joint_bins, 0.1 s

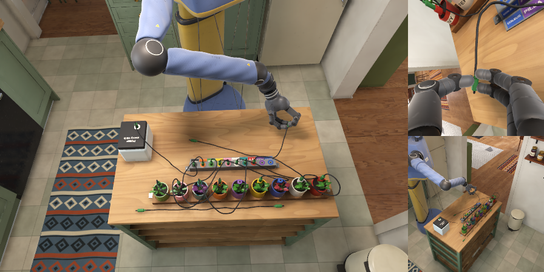R joints 84 39 -115 112 -31 -43 -68, 806 -90 985, 61 21 -77, -64 -45 -63, 2, tips 0 -15 158, 15 7 160, -15 12 159. Torso joints 911. Base. Camera 1198 -736 2071, -45 23 -87, 52 85 -4

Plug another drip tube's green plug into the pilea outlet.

131 127 117 132 143 102 107 0 128 128 128 128 128 128 128 128 128 128 128 128 128
